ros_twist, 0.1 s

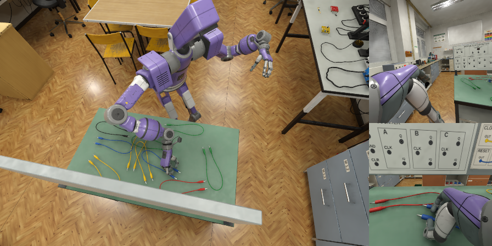R 484 -391 5, 56 9 -82, 35 -92 14, 10, tips 17 29 106, 18 65 108, 6 44 74, -10 41 66. L 377 344 227, 21 -62 -75, -88 21 -42, 96, tips 15 12 123, 21 -106 124, 4 -106 125, -13 -107 122. Base. Camera 748 -471 1018, -41 27 -87, 61 79 -4

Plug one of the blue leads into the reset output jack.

right_twist: {linear: {x: 0.003, y: 0.000, z: -0.021}, angular: {x: 0.00, y: 0.00, z: 0.00}}
right_gripper: {position: 0.003}
right_thumb: {thumb_x: 0.000, thumb_y: 0.010, thumb_z: 0.000}
right_index: {index_x: 0.000, index_y: -0.010, index_z: 0.000}
right_middle: {middle_x: 0.000, middle_y: 0.000, middle_z: 0.000}
right_ring: {ring_x: 0.000, ring_y: 0.000, ring_z: 0.000}
left_twist: {linear: {x: 0.000, y: 0.000, z: 0.000}, angular: {x: 0.00, y: 0.00, z: 0.00}}
left_gripper: {position: 0.096}
left_thumb: {thumb_x: 0.000, thumb_y: 0.000, thumb_z: 0.000}
left_index: {index_x: 0.000, index_y: 0.000, index_z: 0.000}
left_middle: {middle_x: 0.000, middle_y: 0.000, middle_z: 0.000}
left_ring: {ring_x: 0.000, ring_y: 0.000, ring_z: 0.000}
cmd_vel: {linear: {x: 0.000, y: 0.000}, angular: {z: 0.00}}
